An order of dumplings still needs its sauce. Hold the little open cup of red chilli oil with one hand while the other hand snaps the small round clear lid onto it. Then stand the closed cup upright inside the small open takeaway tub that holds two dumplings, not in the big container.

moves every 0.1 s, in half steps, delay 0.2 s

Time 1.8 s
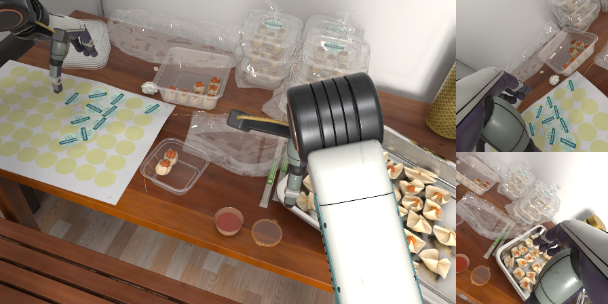C548 R532611343500600500534500594093t515490622i521603619m504605623r487605619l472601598e533597246 L436630415500600500466500406093t515510622i521397619m504395623r487394619l472398598e356619373

hold
Rm500499500
Ri498500500m500485501r500493502l500498501
Ri496500500m500461494r500464501l501481507
Ri495500500m501443477r501442485l504457503
Rm502450466r503440464l509440482
Rm502472471r504463462l509453467
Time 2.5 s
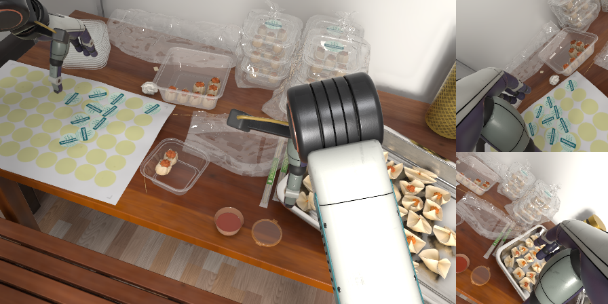C548 R532611343500600500534500594079t515490622i517603619m504565617r487569620l473580605e533597246 L436630415500600500466500406093t515510622i521397619m504395623r487394619l472398598e356619373

Rr503485473
Rm501497494l502495488
Rr500499495l501499498
Rm500499499l501499498 Lm500501500
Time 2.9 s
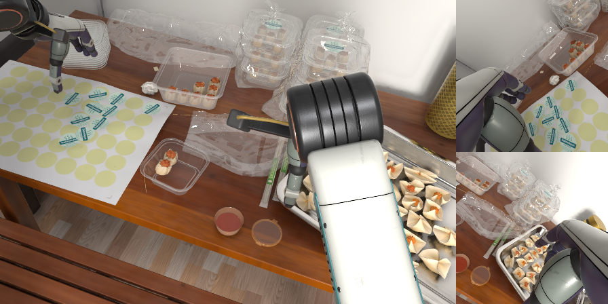C548 R532611343500600500534500594065t515490622i516603619m506537588r491532581l481534574e533597246 L436630415500600500466500406093t515510622i521397619m504395623r487394619l472398598e356619373

Rr500500498 Li498500500m500515501r500508502l500502501
Rl501499498 Li496500500m500539494r500536501l501519507
Rl501500498 Li495500500m501557477r501558485l504543503
Lm502550466r503559464l509560482
Lm502528471r504537462l509547467
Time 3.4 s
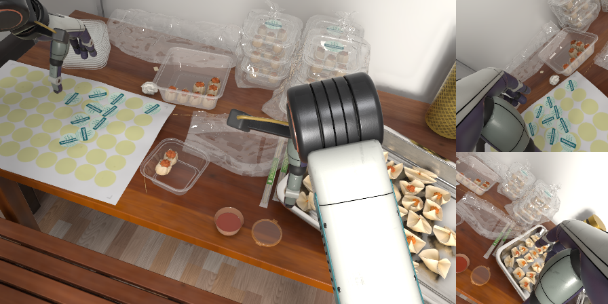C548 R532611343500600500534500594065t515490622i516603619m506536587r491532579l481532572e533597246 L436630415500600500466500406085t515510622i518397619m504423621r487418622l472410604e356619373

Lr503515473
Lm501503494l502505488
Lm500501498r500501494l502502494
R493504505500496500500t500504500i499497501 L503500497499500496500t500496500i500503501
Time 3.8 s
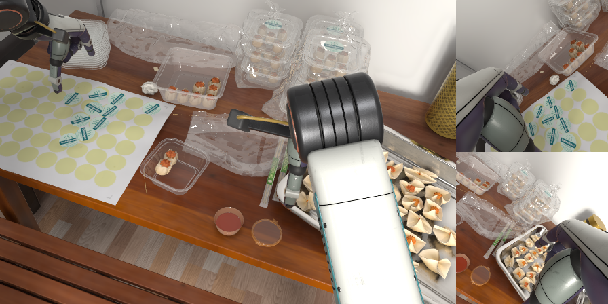C548 R532611343500600500534500594065t515490622i516603619m506536587r491532578l481532571e533597246 L436630415500600500466500406065t515510622i516397619m506463588r491468582l481466575e356619373

R485514512500490500500t500508500i499494502 L510502492497500491500t500492500i499506502
R474528522500480500500t500510500i500491503 L517506489495500485500t500490500i499509503
R465540532500472500500t500505500i500497501 L526508484492500477500t500490500i500510502
R463548533500468500500t500510501i500490502m500499498r500499498l501500499 L530512478490500472500t500491501i500508502m500501498r500501499l501500499
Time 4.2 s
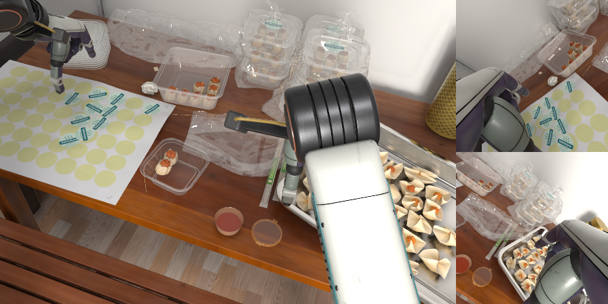C548 R530614345500600500529500596057t515496622i515599620m506536587r491532578l481532570e533600248 L438631414505600498466500406057t515504622i515401620m506463587r491468578l482468571e356621372

R466554529500464500500t500501500i500499500m499500500r500500499l501500500 L536512476488500468500t500499500i500499500m500500499r500501500l501500500
R471558525500464500500t500503500i500497501m500501500 L538512476488500466500t500499500i499500500
R478562521503464501500t500509499i500491501m500500499r500499498l501500499 L538514476488500466500t500492500i500507501m500500499r500500499l501500500
R480564516503464501500t501522499i501478502m501498496r500499496l501499496 L536516476488500466500t501480499i501520502m500502496r500501496l501500497
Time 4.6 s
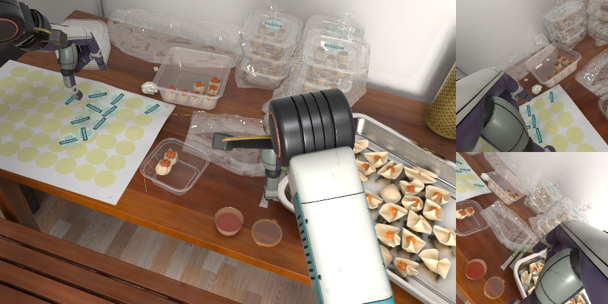C548 R522625352500600499503501600046t515503623i515592622m506536586r491532578l482532570e532608253 L446633409527596490465500406046t515496622i515408622m506464586r491469578l482468570e356630368

R483566512500464500500t500498500i500503500m500500501r500500501l500500501 L536514476488500466500t500502500i501500500m500500501r500500499l500499501
R484566514500464500500t500494500i500506499m500501502r500500502 L538514476488500468500i500493499r500500501
R486566514500464500500t499488500i499512499 L538516476488500468500t499511500l500499502
R483566512500464500500 L538516476488500466500
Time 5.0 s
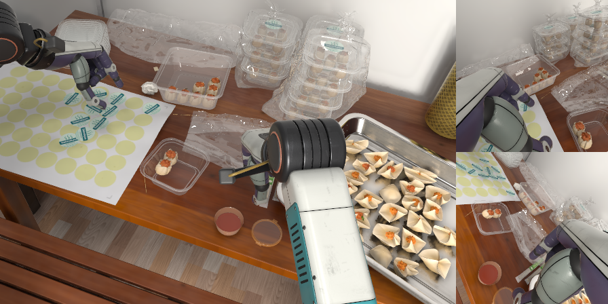C548 R518640356500600500475500597033t515512622i516584623m506536585r492531577l482532569e530615256 L455636404550585482466500406033t515489623i516416623m506464585r491469577l482468569e357640362

R483566512500464500500 L537516474488500466500
R486562514502466499500 L538516476488500466500
R488554513502470499500 L538516476488500466500
R490540508500478500500 L538516476488498468500e509536461
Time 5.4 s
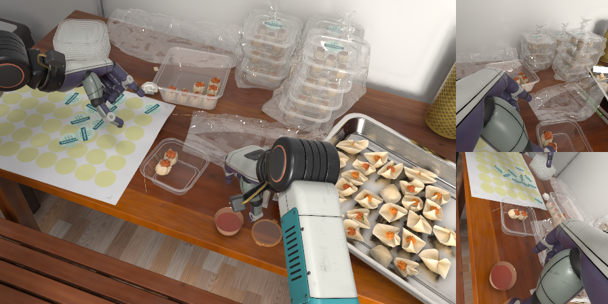C548 R514655359500600500449500586045t515504622i515591622m506536587r492531578l482532570e527623261 L465639398569567474465500406044t515496622i515410622m506464587r491469578l481467570e359649354

R493524505500486500500 L540516475488500468500e507530466
R496514501500492500500 L540518475488500466500e502524471
L540518475488500466500e500518477
L539516473488500466500e501514480
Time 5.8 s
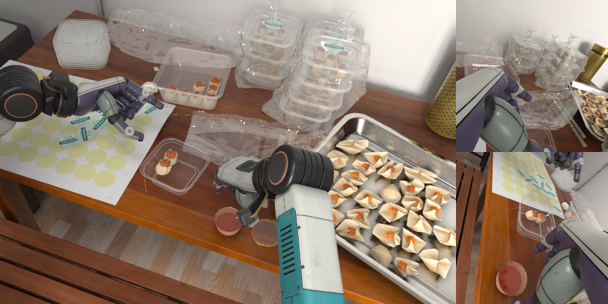C548 R512663361500600500436500577045t515504622i515591622m506536587r492531578l482532570e525626264 L474642393584545469465500406044t515496622i515410622m506464587r491469578l481467570e360656346

L539516473488500466500e509514478
L538518476488500468500e516516475
L537516478489498470500e518512481
L531514480491498476500e516506490
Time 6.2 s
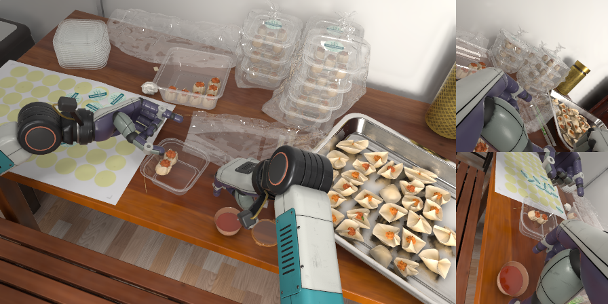C548 R512663361500600500436500577045t515504622i515591622m506536587r492531578l482532570e525626264 L484645387592519466465500406044t515496622i515410622m506464587r491469578l481467570e362659341

L522508485493500481500e510500498
L514504491496500489500
hold
hold
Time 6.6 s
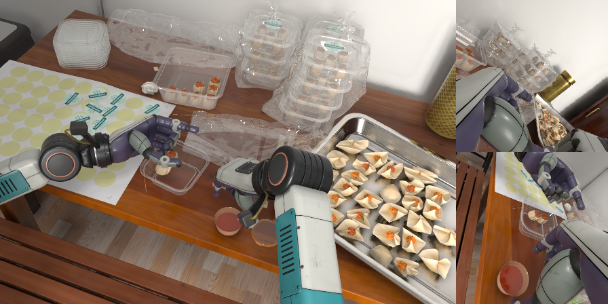C548 R512663361500600500436500577045t515504622i515591622m506536587r492531578l482532570e525626264 L490647383594501466466500406044t515496622i515410622m506464587r491469578l481467570e365660340

hold
hold
R499514503
R496532506
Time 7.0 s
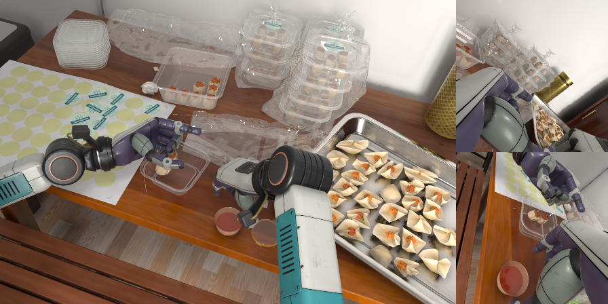C548 R512664361500600500436500577045t515504622i515591622m506536587r492531578l482532570e525626264 L490647383594500466466500406044t515496622i515410622m506464587r491469578l481467570e365660340

R496544506
R499544503
R500538500
R500530500
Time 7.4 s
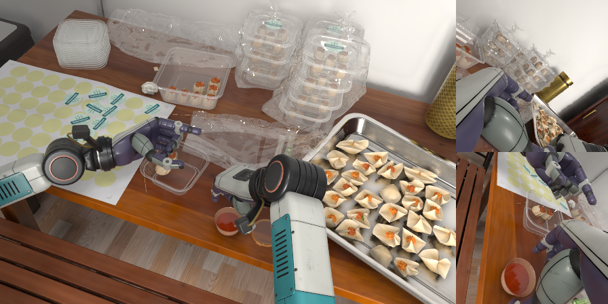C548 R512672362500600500436500577045t515504622i515591622m506536587r492531578l482532570e523630265 L490647383594500466466500406044t515496622i515410622m506464587r491469578l481467570e365660340

R500516500
hold
hold
hold
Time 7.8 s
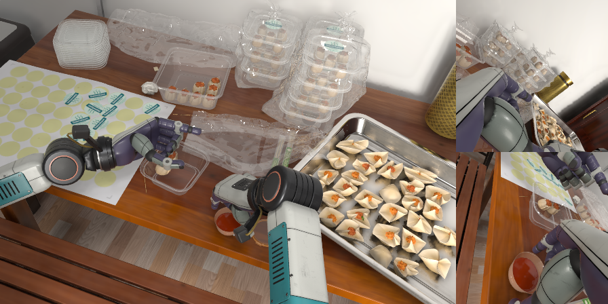C548 R512676362500600500436500577045t515504622i515591622m506536587r492531578l482532570e522631265 L490647383594500466466500406044t515496622i515410622m506464587r491469578l481467570e365660340

hold
Rt500504500i500497501
Rt500506500i500495501
Ri500495501
Rt500502500i500495501
Ri500495501
Ri500494500
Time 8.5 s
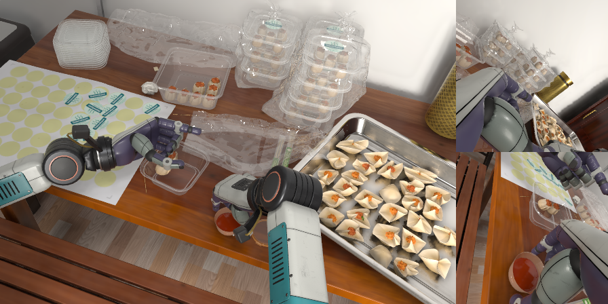C548 R512676362500600500436500577037t515509622i515586623m506536587r492531578l482532570e522631265 L490647383594500466466500406044t515496622i515410622m506464587r491469578l481467570e365660340

Rt500501500
Rt501503500i500497500
Rt501504500i500495500
Rt500504500i500494500
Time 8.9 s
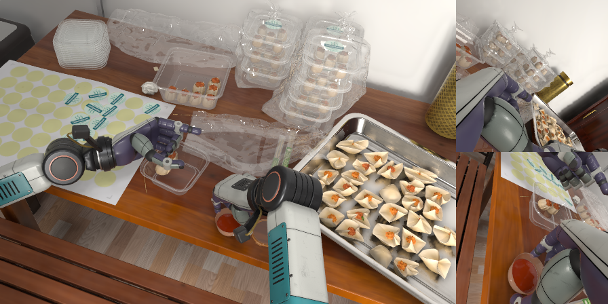C548 R512676362500600500436500577033t515510622i515580623m506537587r492531578l482532570e522631265 L490647383594500466466500406044t515496622i515410622m506464587r491469578l481467570e365660340

Rt500504500
Rt500503499i500497500r500500499
Rt500508499i500493500m500499497r500499497l501500498
Rt501513498i501488499m500498496r500499496l502499496
